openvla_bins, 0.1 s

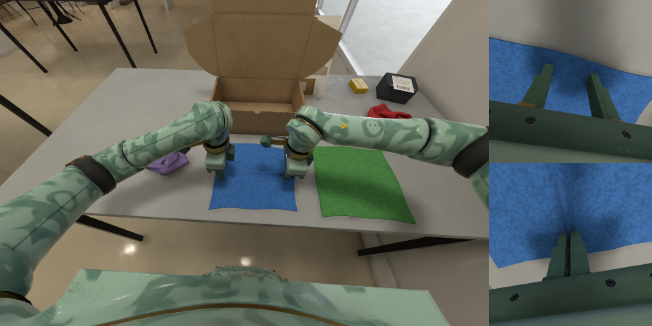R 138 36 528, 0 55 84, 7 -83 55, 3. L -71 22 529, 1 56 83, 7 -83 55, 45. Base. Head 3 56. Camera 474, 0 -56 -83

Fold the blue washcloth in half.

128 128 128 128 128 128 0 128 128 129 128 128 128 104 128 128 128 128 128
